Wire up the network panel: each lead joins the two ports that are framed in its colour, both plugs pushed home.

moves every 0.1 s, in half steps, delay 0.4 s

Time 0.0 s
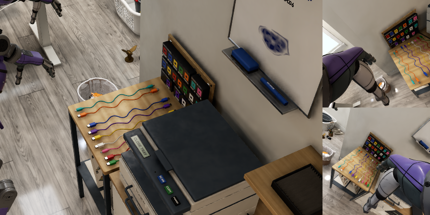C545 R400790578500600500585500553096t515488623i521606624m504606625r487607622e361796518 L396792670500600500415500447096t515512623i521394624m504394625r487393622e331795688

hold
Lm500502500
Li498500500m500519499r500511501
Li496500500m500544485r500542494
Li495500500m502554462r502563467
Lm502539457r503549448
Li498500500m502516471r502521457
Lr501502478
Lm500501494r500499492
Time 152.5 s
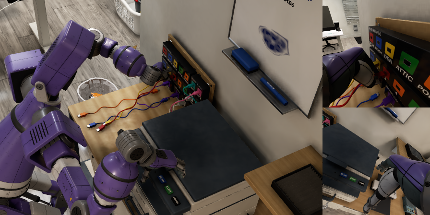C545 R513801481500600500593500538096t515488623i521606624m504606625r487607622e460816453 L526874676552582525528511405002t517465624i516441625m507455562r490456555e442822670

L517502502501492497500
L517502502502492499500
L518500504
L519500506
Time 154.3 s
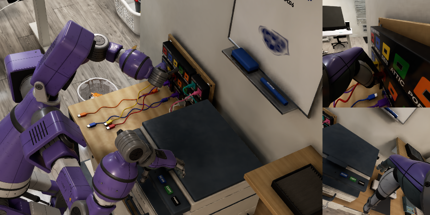C545 R513801480500600500593500538096t515488623i521606624m504606625r487607622e460816453 L529874676549581532540511409001t513464623i515439625m507455562r490456555e448824663

hold
L503500505500518500500e483490523
L494500506501532502500t504475489i505527488
L493500504501528502500t501491497i502510497
Lt497500500i500499500
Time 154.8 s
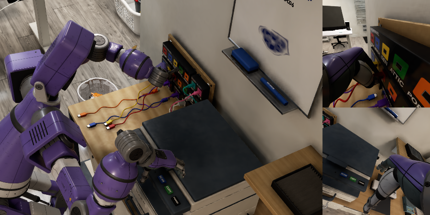C545 R513801480500600500593500538096t515488623i521606624m504606625r487607622e460816453 L529874676549581532540511409001t513464623i515439625m507455562r490456555e448824663

Lt497500499i500498500
Lt497500499i500498500
Lt498501499i500498500
Lt499505500i500495500m500500502r500501502
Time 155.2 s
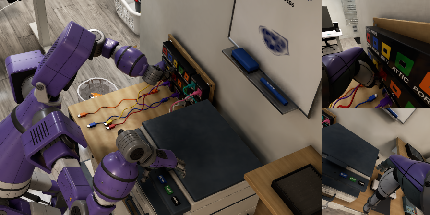C545 R513801481500600500593500537096t515488623i521606624m504606625r487607622e459816452 L528874677552582524526512404003t516466624i516439626m507455562r490456555e443822669

Lt500506500i500497500r500501505
Lm500502507r500501505
L500500500t501502501m500502508r500501505
Lm499500507r500501505
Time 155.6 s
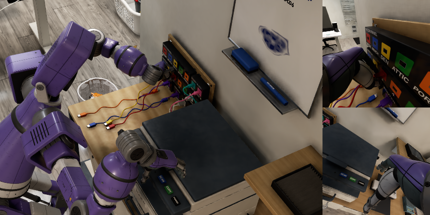C545 R513801481500600500593500538096t515488623i521606624m504606625r487607622e459816452 L528874677553582524525512404008t514468624i515436626m507455562r490456555e443822669

Lt501499500m499499504r500501504
Lm500500502r500501503
Lm500500502
hold
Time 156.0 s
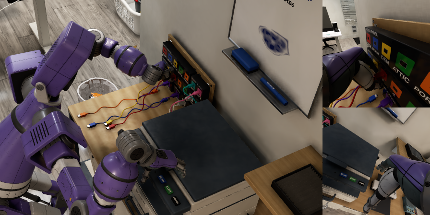C545 R513801481500600500593500538096t515488623i521606624m504606625r487607622e459816452 L528874677552582524525512404013t514474625i516433626m507457571r490458563e442822669

L497496499t500502500i499499499
L486478491498506501500
L476458481497516504500e472468524
L468452458498532508500i500499500e463460529
L464458437498544513500
L463466427499554514500
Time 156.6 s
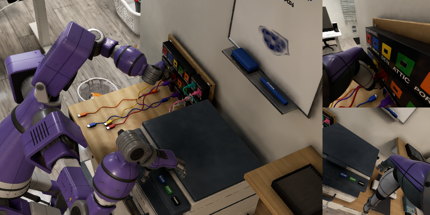C545 R513801481500600500593500538096t515488623i521606624m504606625r487607622e459816452 L527872676553582523524511404014t515474624i515433625m506457574r490459566e441821671

L465474426499560514500
L469482428499562514500e457478525
L469494433501562515500e459482524
L471506436502562512500e459492522
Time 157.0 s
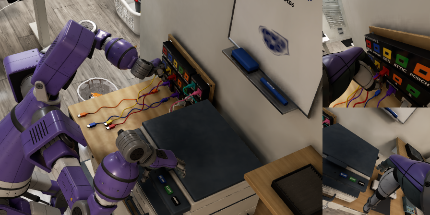C545 R513801481500600500593500538096t515488623i521606624m504606625r487607622e460816453 L520864664550586507495511401015t515474624i515432625m506457574r490459566e433814677

L469514437502564512500e459498522
L470520439502562508500
L468530440502562508500
L469536442501562506500
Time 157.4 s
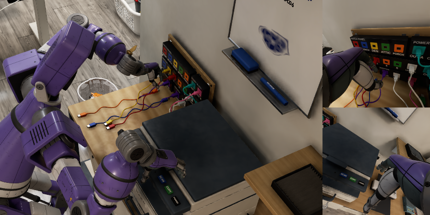C545 R513801481500600500593500538096t515488623i521606624m504606625r487607622e459816452 L513862649540591487451509413015t515474624i515432625m506457574r490459566e424811682

L470536444499564503500e471508513
L471538445498564501500
L471536445496564502500
L471536445495562503500
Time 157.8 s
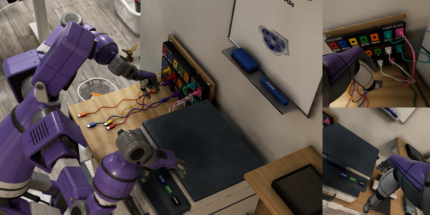C545 R513801481500600500593500538096t515488623i521606624m504606625r487607622e459816452 L507867637527593475421507439015t515474624i515432625m506457574r490459566e419812684

L471538445492562502500
L471538445490562503500e520488491
L474536446488560504500e532484488
L477534449488556504500e535510486
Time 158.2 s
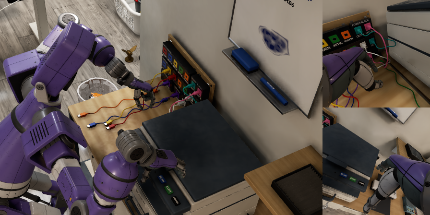C545 R513801481500600500593500538096t515488623i521606624m504606625r487607622e459816452 L499875624510593464401505485015t515474624i515432625m506457574r490459566e415814686

L478536450489552506500e530552488
L474536448489554506500
L470542439487558509500
L466542432486560512500
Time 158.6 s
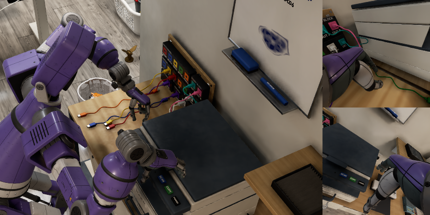C545 R513801481500600500593500538096t515488623i521606624m504606625r487607622e459816452 L493883612490590457404503527015t515474624i515432625m506457574r490459566e420814684

L464544424487560514500
L463548427489556513500
L465552435490550512500e559554441
L470552448494538510500e547542448
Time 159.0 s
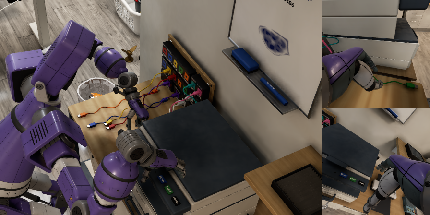C545 R513801481500600500593500538096t515488623i521606624m504606625r487607622e460816453 L486891600467584458422501563015t515474624i515432625m506457574r490459566e428830679

L478552467497524506500e528536460
L484540483499512503500
hold
hold
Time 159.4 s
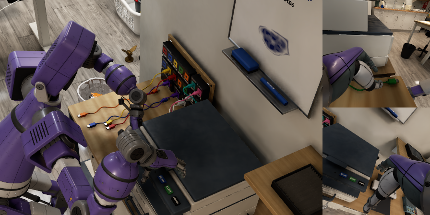C545 R513801481500600500593500538096t515488623i521606624m504606625r487607622e459816452 L478901586446578467449500586015t515474624i515432625m506457574r490459566e439842668

hold
hold
L484508491
L468516483
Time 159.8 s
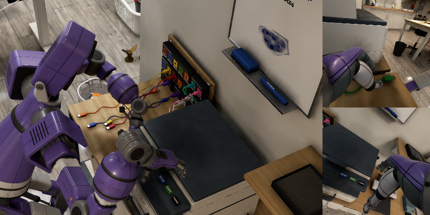C545 R513801481500600500593500538096t515488623i521606624m504606625r487607622e460816453 L476906584443577470454500589015t515474624i515432625m506457574r490459566e441845665

L464522483
L476522488
L485522492
L491522496
L496514497
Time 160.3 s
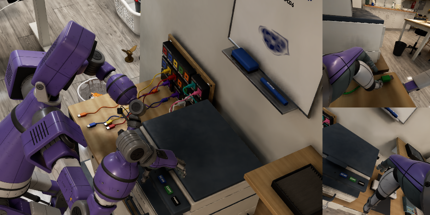C545 R513801481500600500593500538096t515488623i521606624m504606625r487607622e460816453 L473908583443577470453500589015t515474624i515432625m506457574r490459566e440846665

hold
hold
Lt499498500i500501500
Lt499496500i500503500
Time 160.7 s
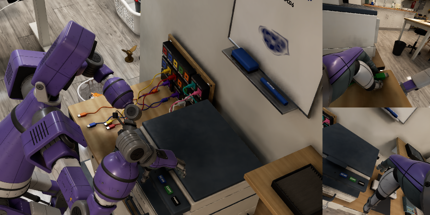C545 R513801481500600500593500538096t515488623i521606624m504606625r487607622e460816453 L469912581443577470453500588015t516474624i515432625m506457574r490459566e438849665

hold
Lt499496500i500503500
Lt499496500i500503500
Lt499496500i500503500
Lt499495500i500503500
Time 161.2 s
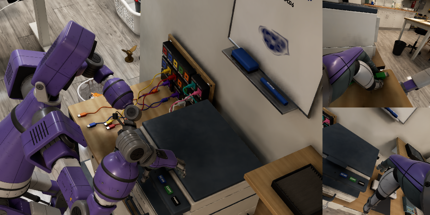C545 R513801481500600500593500538096t515488623i521606624m504606625r487607622e460816453 L469912581443577470453500589012t516473624i515434625m506457574r490459566e439849665

Lt498495500i500504501
Lt498495499i500504500
Lt498494500i500505500
Lt499493498i501507498
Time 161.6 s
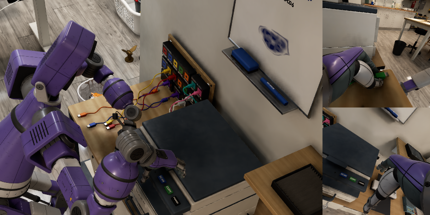C545 R513801481500600500593500538096t515488623i521606624m504606625r487607622e460816453 L469912581443577470453500589008t517470625i516437625m506457574r490459566e439849665

Lt501482494i503518493m500500497r500500498
Lt502472487i505528486r500500497
Lt502469485i505529485m500500497
Lt502469486i505529486m500500497r500500497
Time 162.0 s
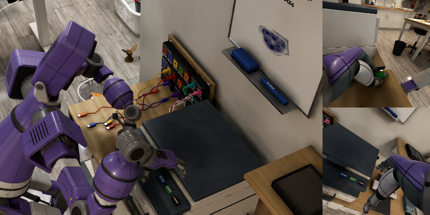C545 R513801481500600500593500538096t515488623i521606624m504606625r487607622e460816453 L469912581443577470453500588004t516467625i516439626m506457574r490459566e439849665

L500502500m500500497r500500497
Lm500500497
Lm500500497r500500497
hold
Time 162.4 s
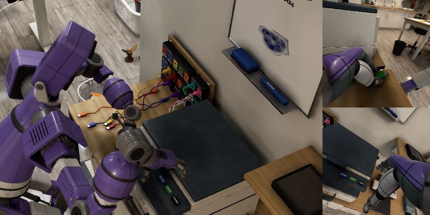C545 R513801481500600500593500538096t515488623i521606624m504606625r487607622e460816453 L469913581443577470453500588002t517465624i517441625m506456571r490459563e438849665

L500498500m500500497r500499497
L502474504e503478510
L503444505500498500500t502472488i505526488m500500497
L502414512501492497500t501480493i503519493m500499498r499499499
L497394520503488496500t501486495i503514495m500499498
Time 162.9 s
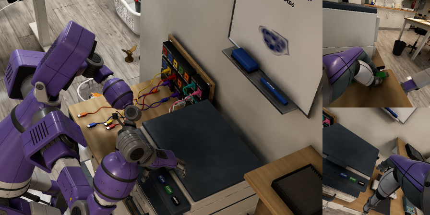C545 R513801481500600500593500538096t515488623i521606624m504606625r487607622e460816453 L469913581443577470453500589002t517465624i516441625m506456567r490459559e438849665

L494382526503486496500t501484494i503516494m500499499r500499499e469420548
L492376527502484495500t502481493i503519492e462412548
L490374528502484495500t502478492i503522491
L491370530504482495500t503475490i504525489
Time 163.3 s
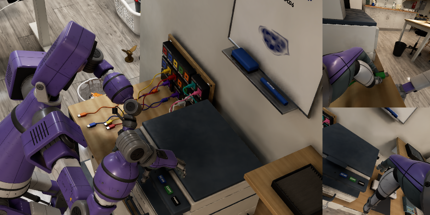C545 R513801481500600500593500538096t515488623i521606624m504606625r487607622e459816452 L469902582445577469451500587002t516465624i516441625m506456563r490458556e438842669

L490372528504482495500t503472488i504527487e450424529
L491376525503484496500t504470486i506530485e454426520
L492382523502482499500
L495390521502482499500
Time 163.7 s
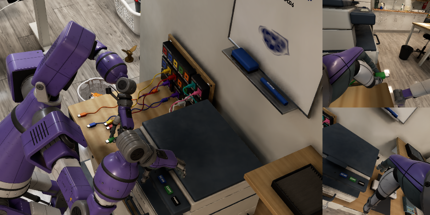C545 R513801481500600500593500538096t515488623i521606624m504606625r487607622e460816453 L468874588453581464440501580003t516465624i517441626m506455563r490457556e427821680

L494392519500480500500
L496396518500480500500
L498400517500480500500e466454500
L501408515501478502500t502473489i505527488e470456498
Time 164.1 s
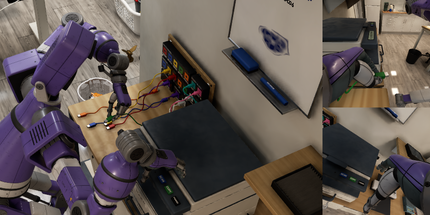C545 R513801481500600500593500538096t515488623i521606624m504606625r487607622e460816453 L466849593460583460430500571002t517465624i516441625m506455562r490457556e417808684

L509436513502470499500t501481493i503519492r500499500e470464498
L521468514504462498500t501487496i502515495
L529500512507450496500t501486496e477488503
L534522509510442497500e491496500
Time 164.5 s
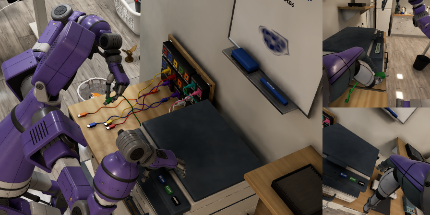C545 R513801481500600500593500538096t515488623i521606624m504606625r487607622e459816452 L466827597467583455420500560002t517465624i516441625m506455562r490457556e410799685

L540542508510438497500t502483494i503516494e506502499
L548556509508438498500t502480493i503519493e522502495
L551568511505446497500t502478491i504522491
L551572516502458499500t503475490i505525489
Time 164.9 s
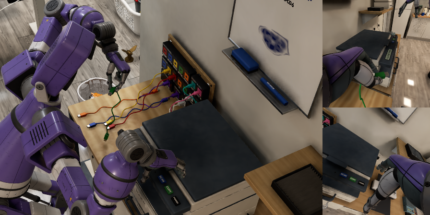C545 R513801481500600500593500538096t515488623i521606624m504606625r487607622e460816453 L470822599479585451408500539003t516466624i516440626m506455562r490456556e406795685

L548562518500474500500t503472488i506528487
L546548523500484500500t503470486i506530485
L550542534500482500500
L557542547500472500500t502477491i505524490
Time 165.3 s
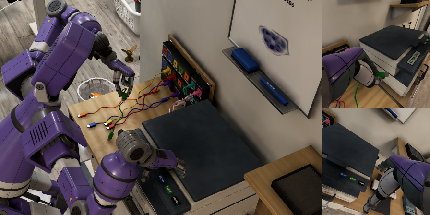C545 R513801481500600500593500538096t515488623i521606624m504606625r487607622e460816453 L481834601503588452400500495002t517465624i516440626m506455562r490456556e411797684

L559544555497456499500t501486495i503516494e519514497
L555542557496444497500t501484494i503518493
L547538554496436497500t502480493i504521492
L543536552496434497500t502477491i504524490
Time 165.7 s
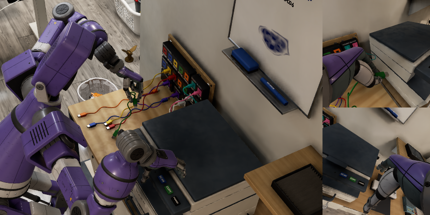C545 R513801481500600500593500538096t515488623i521606624m504606625r487607622e460816453 L492844607510587453402500479002t517465624i516440626m506455562r490456556e415802684

L539530547498434496500t503474489i505526488
L533528541498436496500t503471487i503529485e552508474
L531526538498436496500t504470486i503530484e559508466
L533526537498436496500i505530485e562512463
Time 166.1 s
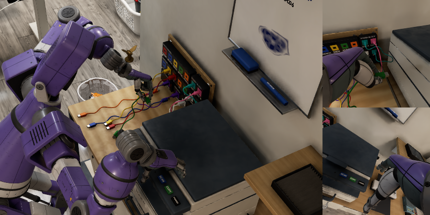C545 R513801481500600500593500538096t515488623i521606624m504606625r487607622e460816453 L504852619529586458418500443003t517466624i517440626m506455562r490456556e421805682

L533528537498436496500e562514460
L535528536500436496500e561516456
L536528538500436496500e560522452
L537528539500436496500e559528448
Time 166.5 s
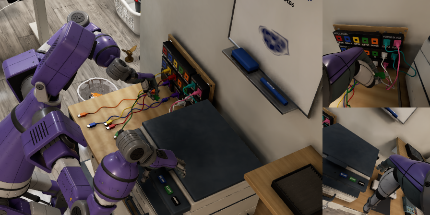C545 R513801481500600500593500538096t515488623i521606624m504606625r487607622e460816453 L510857627545585471446500416002t516465624i516441625m506455562r490456556e429807678

L540530540500438496500e555530446
L542530541502440495500t504473488i504527487e551530443
L542532541502446495500t504477491i503523490e545528444
L542530536502456495500t504474489i504526488
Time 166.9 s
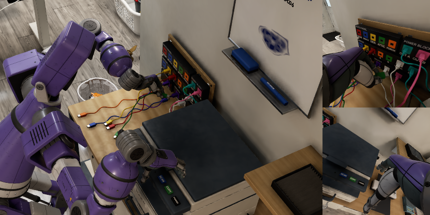C545 R513801481500600500593500538096t515488623i521606624m504606625r487607622e459816452 L519864638556583497496500400002t516465624i517441626m506455562r490456556e445812667

L541526530503470496500t504471487i504529486
L538522525502482499500t504470487i504530485
L524512515t504470486
L508504507
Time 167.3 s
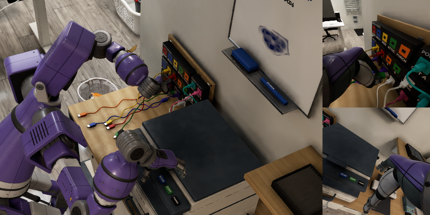C545 R513801481500600500593500538096t515488623i521606624m504606625r487607622e460816453 L528870647555581521536500407002t517465624i518441626m506455562r490456556e454818655

Lt503473489i505526488
Lt501481493i503519492
Lt500486496i502514495
hold
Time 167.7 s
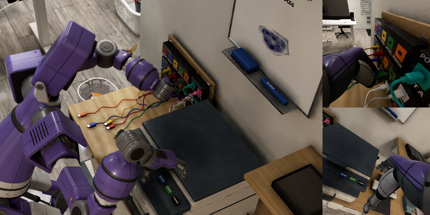C545 R513801481500600500593500538096t515488623i521606624m504606625r487607622e460816453 L534874651553580528546500411002t518465624i516441625m506455562r490456556e457821650

hold
Lt501485495
hold
L507502501
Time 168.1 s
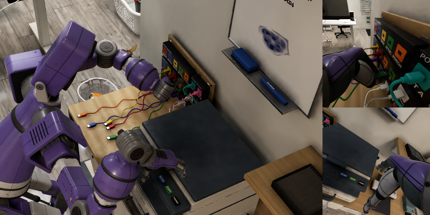C545 R513801481500600500593500538096t515488623i521606624m504606625r487607622e460816453 L534874652553580528546500411003t518466625i516441625m506455562r490456556e457821650

L514502501
L515502503
L512500505
L509500504
L508500502499500498500
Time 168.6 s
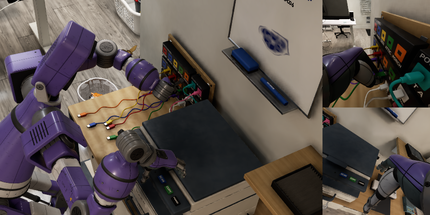C545 R513801481500600500593500538096t515488623i521606624m504606625r487607622e460816453 L534874652553580528546500411003t518466625i516441625m506455562r490456556e457821650

L505500502
Lt500482493i503518493
L504500503t501479492i504521492
Lt501477491i504524490
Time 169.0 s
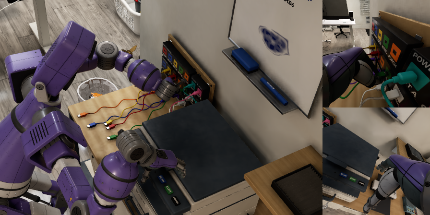C545 R513801481500600500593500538096t515488623i521606624m504606625r487607622e460816453 L537874652553580528546500411003t518466625i516440626m506455562r490456556e459822648

Lt502474489i505526488
L502500499500500500500t502472487i503530485
Lt502471487i503531484
Lt503474489i505527487
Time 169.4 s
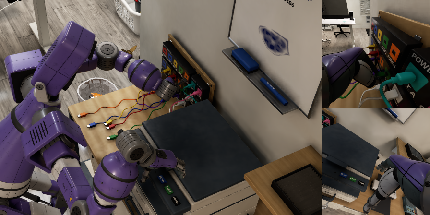C545 R513801481500600500593500538096t515488623i521606624m504606625r487607622e460816453 L537874653554580528546500411003t517465624i517440626m506455562r490456556e459822648

Lt501483494i503519493
L502500499t501484494i503518493
L504500500500496500500i503517494
L507498501500492500500
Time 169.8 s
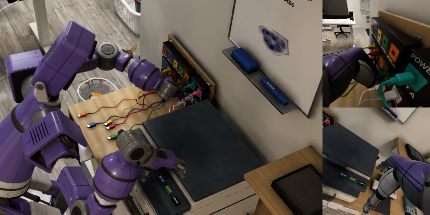C545 R513801481500600500593500538096t515488623i521606624m504606625r487607622e460816453 L538874653553580528547500411002t517465624i516440626m506455562r490456556e459822648

L510498502500490500500t501480493i503521491
L513500502500490500500t502477491i504525489
L513502502500488500500t503474489i505528487
L514502501502488499500t504470487i506531485
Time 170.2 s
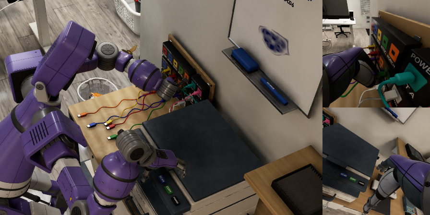C545 R513801481500600500593500538096t515488623i521606624m504606625r487607622e460816453 L538874653553580528547500412003t517465624i516440626m506455562r490456556e459822647

L515502503502490499500t506467484i507533482
L516500505499494498500t506466484i507535481
L517500507499496498500
L518502508t507468484
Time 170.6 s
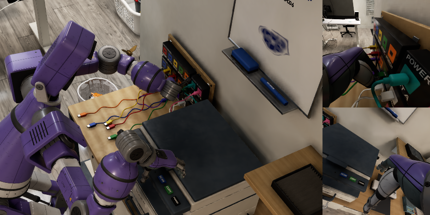C545 R513801481500600500593500538096t515488623i521606624m504606625r487607622e460816453 L539874653550580532554500416002t515465624i516440625m506455562r490456556e461823642

hold
L514502504
hold
Lt509470485
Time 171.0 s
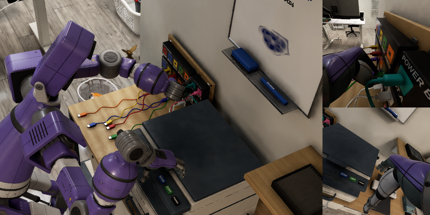C545 R513801480500600500593500538096t515488623i521606624m504606625r487607622e460816453 L540874653548580535559500419001t514463624i515439626m506455562r490456556e463824637

L509502504501504497500t506469484
L503502505501518497500
L495502507502530499500t505476489i506529487e474480566
L494500506500526500500t502491497i502510497
